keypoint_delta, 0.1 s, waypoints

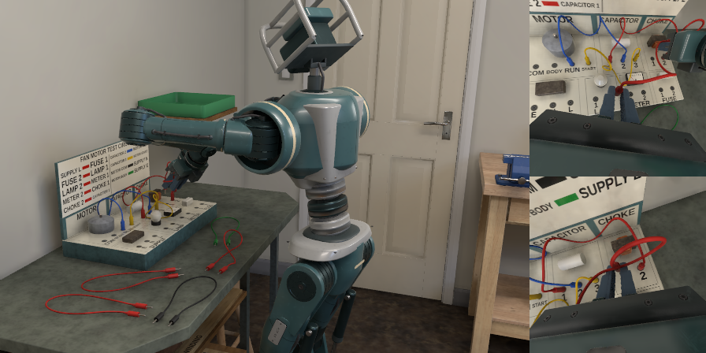R -342 571 1919, -58 77 26, 41 0 91, 11. L -277 514 1715, -52 75 41, 63 0 78, 11. Base. Camera 701, 0 27 96, 100 -1 0

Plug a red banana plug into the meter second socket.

R501518501505499510496499490 L502508499493500492506500509 B500499500
